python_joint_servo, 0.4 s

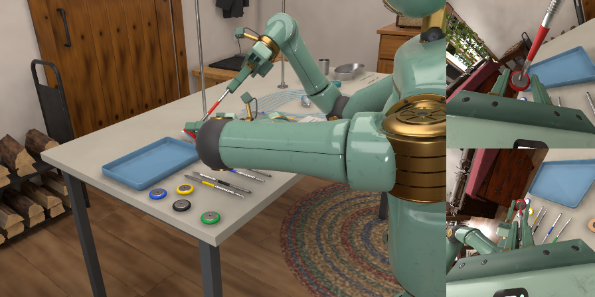R joints 64 21 -9 109 -152 122 161, 588 -132 235, 37 72 -58, 52 -68 -51, 7. L joints 99 0 -107 91 47 -129 -73, 644 -22 146, 98 20 -7, 8 -66 -74, 44. Torso joints 183. Camera 108 762 536, 45 -78 -42, -88 -48 -5
right.servo_j([1.109, 0.365, -0.166, 1.901, -2.651, 2.122, 2.809])
right.gripper.move(0.007)
left.servo_j([1.720, -0.005, -1.872, 1.585, 0.817, -2.259, -1.275])
left.gripper.move(0.044)
torso.move(0.183)

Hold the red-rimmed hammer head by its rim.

right.servo_j([1.108, 0.363, -0.167, 1.902, -2.652, 2.121, 2.811])
right.gripper.move(0.018)
left.servo_j([1.721, -0.004, -1.874, 1.584, 0.816, -2.257, -1.276])
left.gripper.move(0.034)
